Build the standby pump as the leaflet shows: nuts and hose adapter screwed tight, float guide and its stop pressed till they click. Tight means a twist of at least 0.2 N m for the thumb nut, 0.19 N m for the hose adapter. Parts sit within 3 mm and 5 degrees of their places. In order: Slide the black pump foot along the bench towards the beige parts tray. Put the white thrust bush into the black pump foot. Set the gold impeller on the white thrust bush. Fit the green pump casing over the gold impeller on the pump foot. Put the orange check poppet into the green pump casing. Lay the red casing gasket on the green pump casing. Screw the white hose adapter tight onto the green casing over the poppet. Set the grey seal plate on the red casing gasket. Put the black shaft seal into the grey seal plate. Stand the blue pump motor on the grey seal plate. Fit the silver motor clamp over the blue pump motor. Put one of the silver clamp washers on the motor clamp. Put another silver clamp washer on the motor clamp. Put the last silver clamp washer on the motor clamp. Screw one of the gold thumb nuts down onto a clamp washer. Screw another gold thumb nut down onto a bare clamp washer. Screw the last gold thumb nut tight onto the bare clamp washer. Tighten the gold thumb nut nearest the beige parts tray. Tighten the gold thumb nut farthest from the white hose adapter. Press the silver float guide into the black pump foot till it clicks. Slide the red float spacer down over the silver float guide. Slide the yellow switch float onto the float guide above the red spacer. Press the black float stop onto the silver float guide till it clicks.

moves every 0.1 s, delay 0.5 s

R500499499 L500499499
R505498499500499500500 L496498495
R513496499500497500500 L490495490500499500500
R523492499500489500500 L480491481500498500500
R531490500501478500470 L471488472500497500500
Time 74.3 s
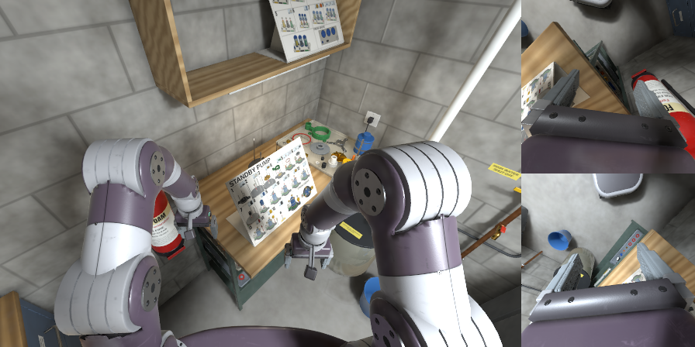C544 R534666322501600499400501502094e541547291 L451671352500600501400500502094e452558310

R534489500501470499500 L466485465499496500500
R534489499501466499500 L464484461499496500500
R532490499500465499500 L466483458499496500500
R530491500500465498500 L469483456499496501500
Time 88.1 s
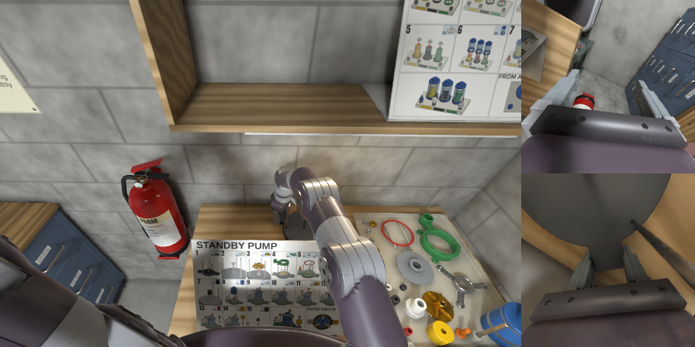C544 R526700389499600500439499421048e537602333 L405650278500600500404500472094e447538261

R530500496499511498500
R526500495498509498500
R519500494
R512500494
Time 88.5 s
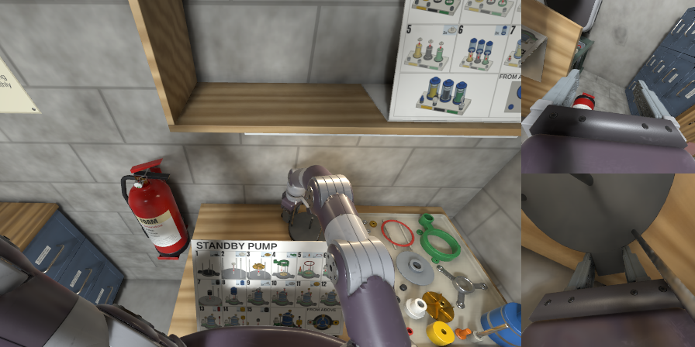C544 R537700389498600501428499431048e543600333 L406650278500600500404500472094e447538261

hold
hold
R508500491498499499500
R512500486
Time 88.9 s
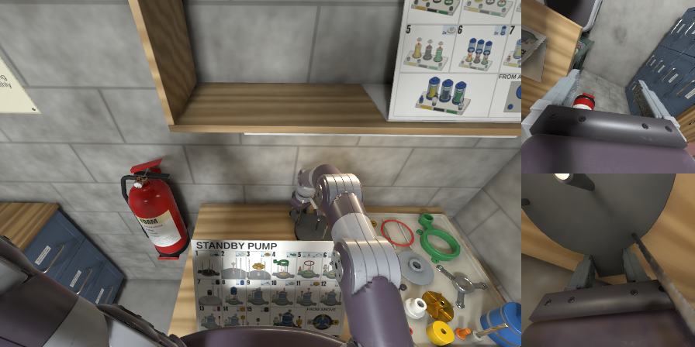C544 R544700389499600502419500441048e547599333 L405650278500600500404500472094e446538261

R516500481498500499500
R518500480498501499500
R518500480498501499500
R518500482497501499500
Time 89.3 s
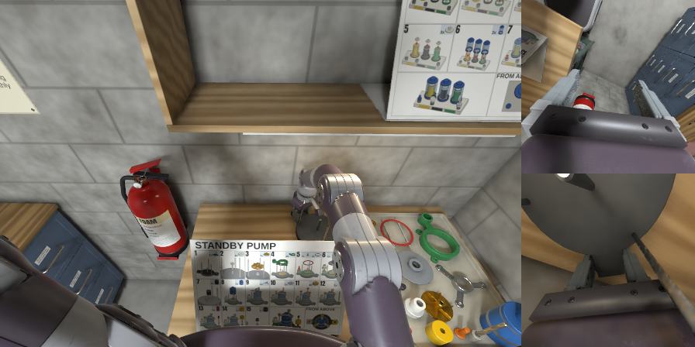C544 R545700388499600502419500441048e547599333 L405650278500600500404500472094e446538261

R518500483497502499500
R518500483497503499500
R519500483497504499500
R519500483497504499500
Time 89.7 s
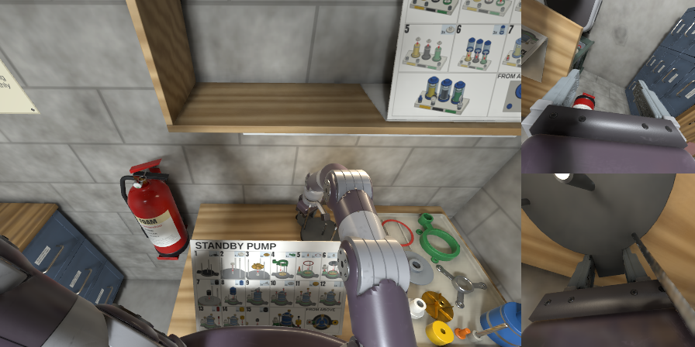C544 R550700383499600502418500443048e550593331 L405650278500600500404500472094e445538261

R519500483497504499500
R519500484498505499500
R517500485498505499500
R515500487497504499500
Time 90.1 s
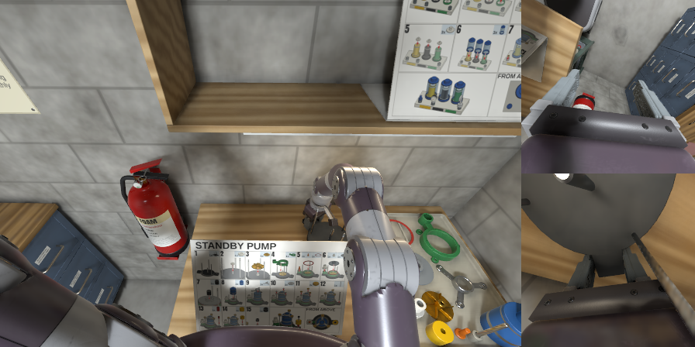C544 R556700377499600502415500447048e554590330 L405650278500600500404500472094e445538261

R510500490
hold
R503500494498500499500
hold
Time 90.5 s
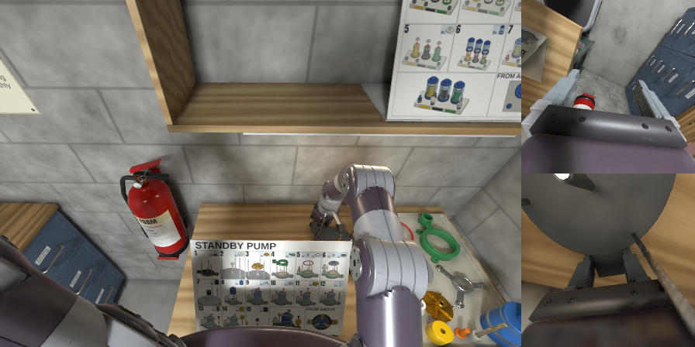C544 R563700373499600502412500453048e558588328 L405650278500600500404500472094e445538261

hold
R502500496498500499514
R501500498
R500499501
R499498501
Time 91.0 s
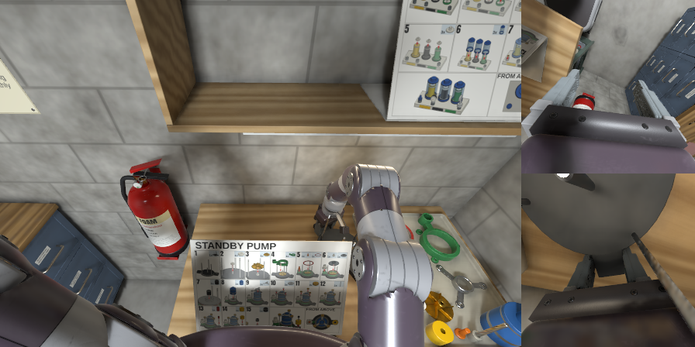C544 R564700372499600501411500454048e559587328 L405650278500600500404500472094e445538261

R498491503500500500500
R497483505
R497474505
R498469503
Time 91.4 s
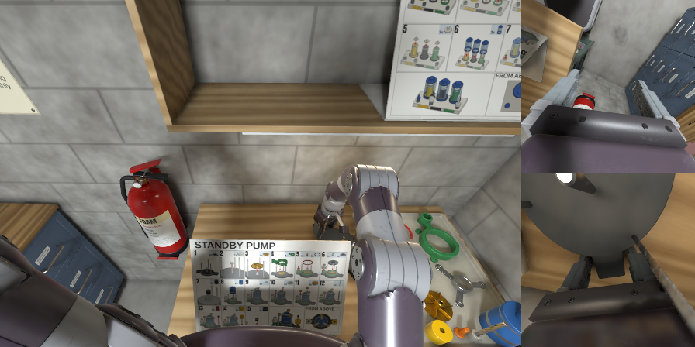C544 R564700372500600500411500455062e558588329 L405650278500600500404500472094e445538262

R501472502
R505480501
R515485502
R526487504500501500500
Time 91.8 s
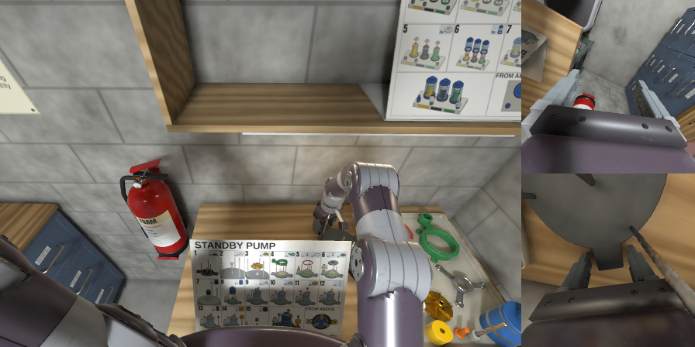C544 R563693374500600500411500455062e557584328 L405650278500600500404500472094e445538262

R538487505500503500500
R546487504500504500471
R551488501500504500500
R552491496500505500500
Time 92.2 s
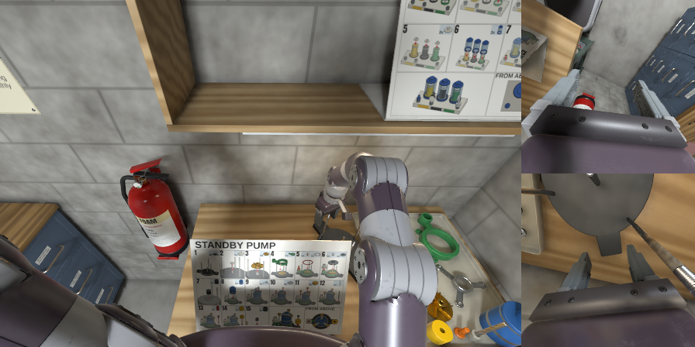C544 R566684375500600500411500455062e559579325 L405650279500600500404500472094e445538262

R550496489500506499500
R547501481500506499500
R540506470500507499500
R532510461500507499500
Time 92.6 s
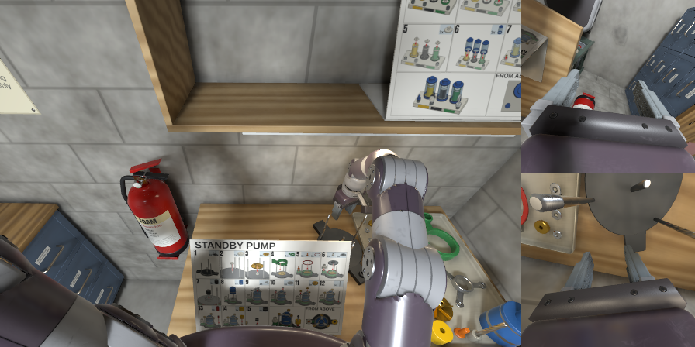C544 R584679377499600500409499459033e569580324 L405650278500600500404500472094e445538262

R521512455500507499500
R512513451500507500500
R504512449500506500500
R499511448499506499500
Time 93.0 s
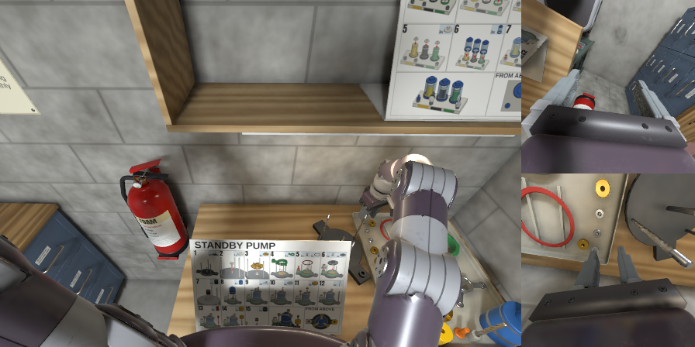C544 R604679369499600500405499468033e580580320 L405650278500600500404500472094e444538262

R495511448499505499500
R493511449499504500500
R492510452499504500500e508491486 Le500501500
R491508457
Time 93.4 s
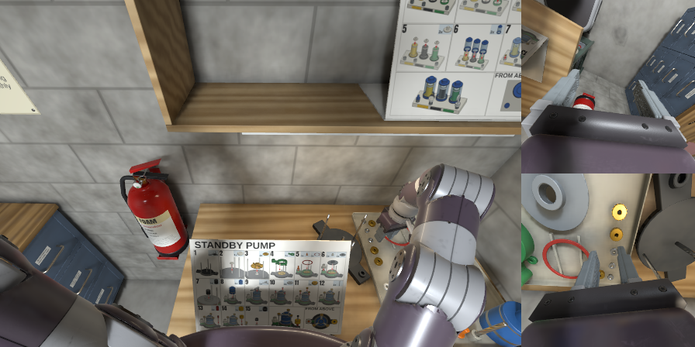C544 R610685349499600501403500478033e585574311 L405650279500600500404500472094e444538262

R493506468
R495504479
R497501489
hold
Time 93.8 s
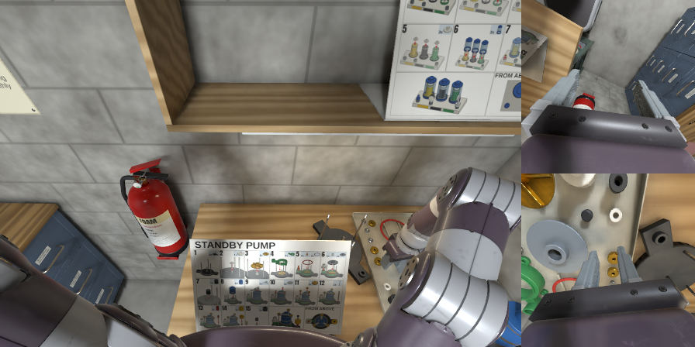C544 R608690327500600500401500484033e588570304 L405650279500600500404500472094e445539262

hold
hold
hold
hold
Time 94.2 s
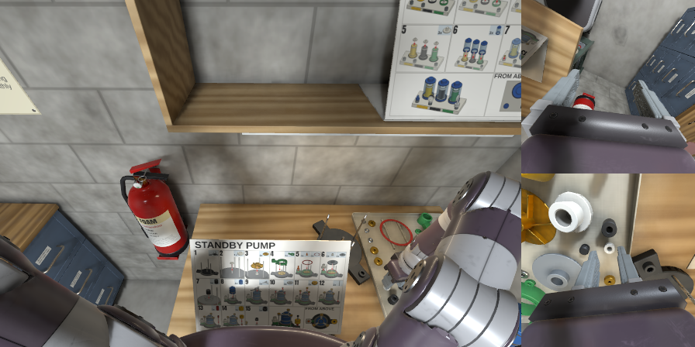C544 R605692317500600500401500485033e590569301 L405650279500600500404500472094e445539262

R499499500
hold
R499500500
R499500500
hold
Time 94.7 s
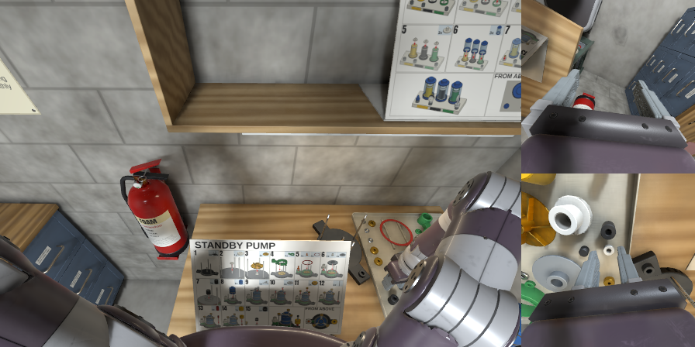C544 R605692317500600500401500485033e590569301 L405650279500600500404500472094e445539262

R500500500
R499507501
R498515503
R498518502
R499516500
R500509499
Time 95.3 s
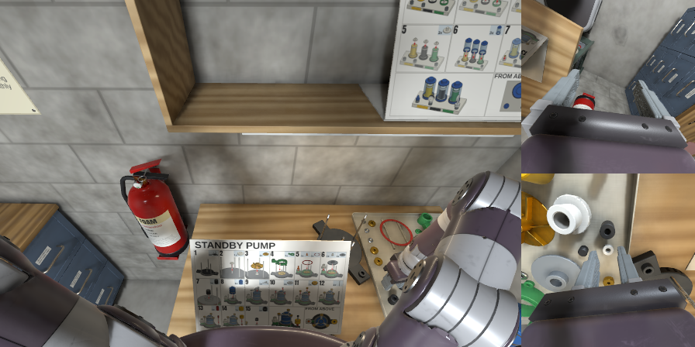C544 R605692318500600500401500485033e589569301 L405650279500600500404500472094e445539262

hold
hold
R499499500500501500467
hold
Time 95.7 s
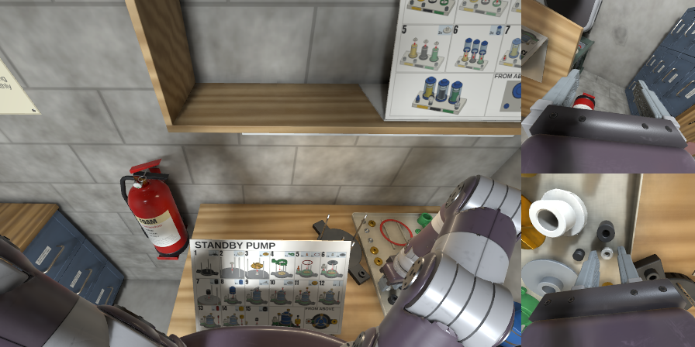C544 R604699318500600499401499485033e591575304 L405650279500600500404500472094e444539262

R499500499500500500500
hold
R500499499
hold
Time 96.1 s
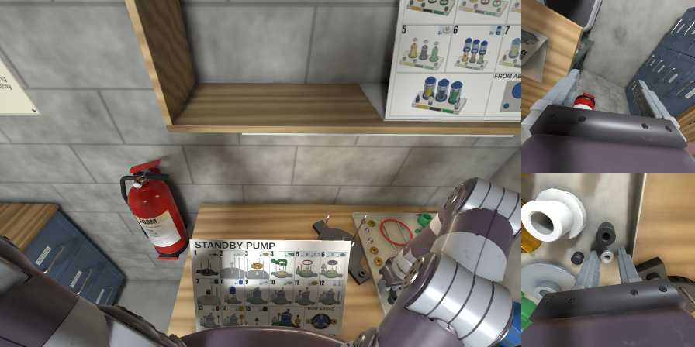C544 R605700319500600500401500485020e592576305 L405650279500600500404500472094e445539262

R500499500
hold
hold
R499493500
R497486502
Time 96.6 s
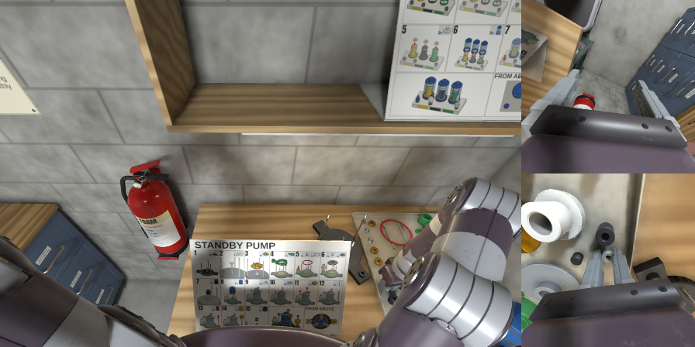C544 R604700319500600500401500485020e592576305 L405650279500600500404500472094e445539262

R493480508500498500500
R487476515500495500500
R481471523500490500500
R476468528500486501500
R473468529500483501500
R472470530501482501500
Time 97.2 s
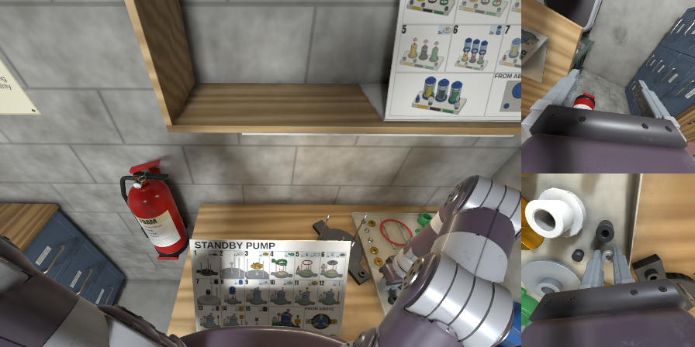C544 R604696319500600500401500485020e589572304 L404650279500600500404500472094e444539262

R470474531500483501500
R468479532500483501500
R466488532500486501500
R468497529500489501500
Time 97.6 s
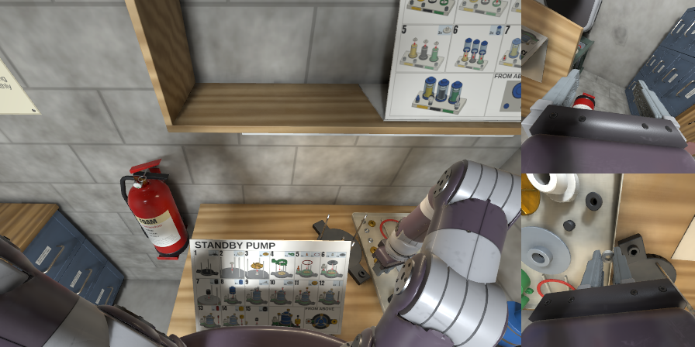C544 R596684330501600500405500469020e577563305 L405650279500600500404500472094e445539262

R475502522501494501500
R484504514501498501500
R492503506
R498501501
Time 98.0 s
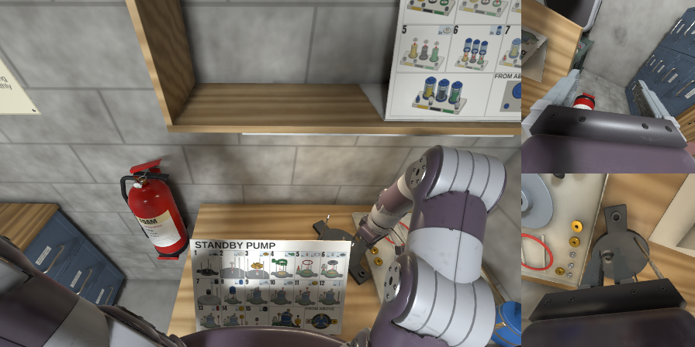C544 R583674343501600500416500446020e567560308 L405650279500600500404500472094e445539262

hold
hold
R500499499
hold
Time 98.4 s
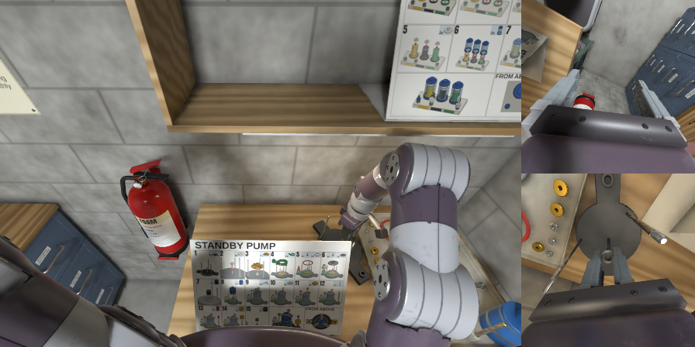C544 R574674352500600500420500440020e563562311 L405650278500600500404500472094e445539262

R500500499
R501503498
R502504498
R502504498
R501504498
R500505499
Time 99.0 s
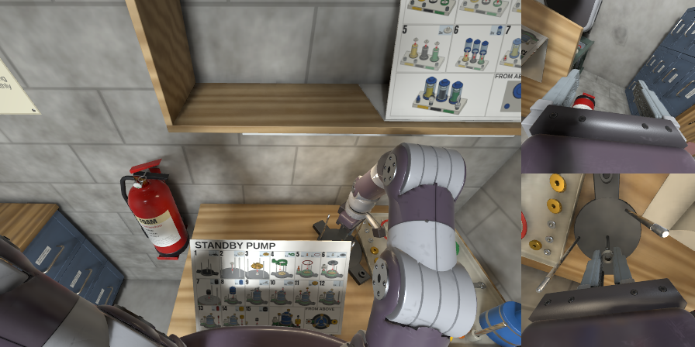C544 R574675352500600500420500440020e563562312 L405650279500600500404500472094e445539262

R500505499
R500504499
R500503499
hold
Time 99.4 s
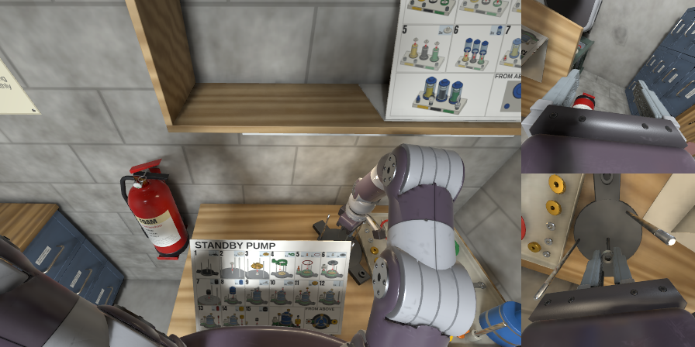C544 R574677352500600500420500440020e564563312 L405650279500600500404500472094e445539262

hold
R501507499
R501515499
R500523499
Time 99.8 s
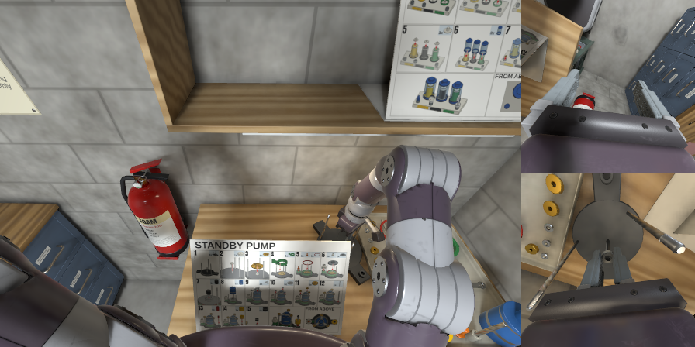C544 R574679352500600500420500440020e564565313 L405650279500600500404500472094e445539262

R500528499
R500525499
R500519499
R500514499
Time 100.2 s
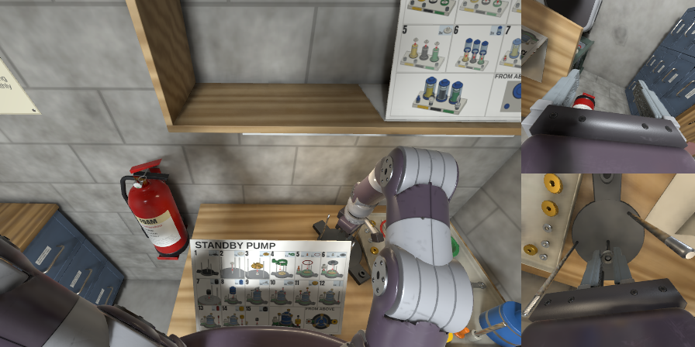C544 R574682352500600500420500440020e564567315 L405650279500600500404500472094e445539262

R500510499
R500504499
hold
hold
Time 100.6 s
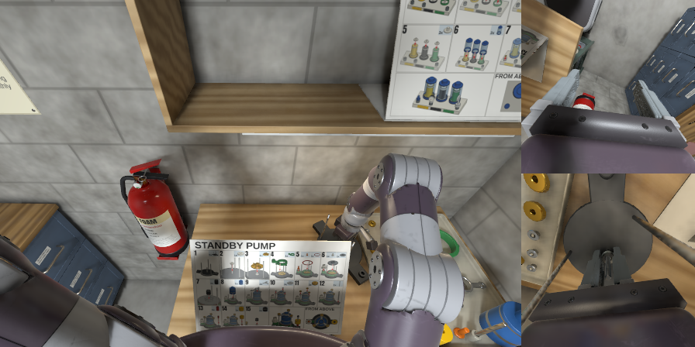C544 R574693351500600500420500440020e565575320 L405650278500600500404500472094e445539262

hold
R501500499500500500513
hold
R500499499
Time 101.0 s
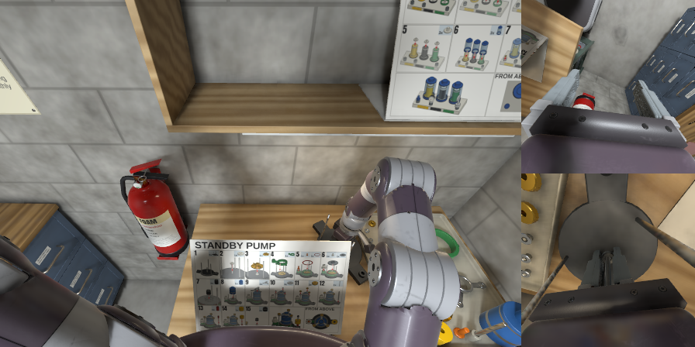C544 R574696352500600500420500440020e566577321 L405650279500600500404500472094e445539262

hold
R500498499
R500490500
R500480499
R502467498500502500500
R506457496500504500500
R514457489500505500500
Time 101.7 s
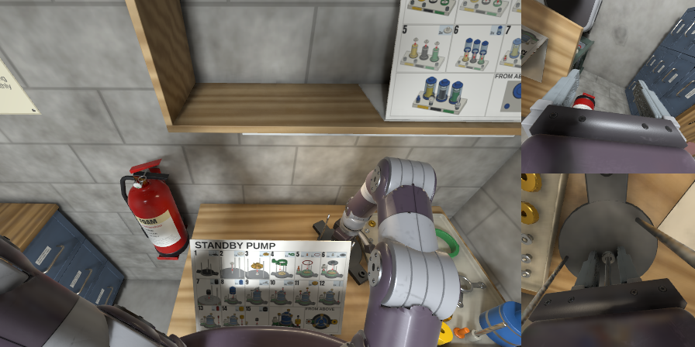C544 R574696351500600500420500440033e566577321 L405650279500600500404500472094e445539262

R522462483500506500500
R532472476499508500500
R540483471499510500500
R545496469499511500500
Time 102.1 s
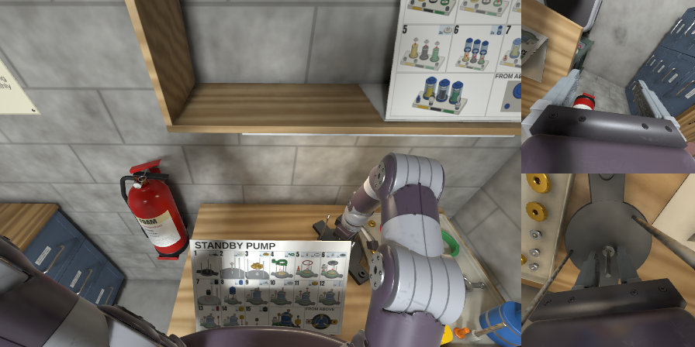C544 R575685351500600500419500442033e565567314 L405650278500600500404500472094e445539262

R546505469499512500500
R546511469499512500500
R545515468499512499500
R544515467499512499500
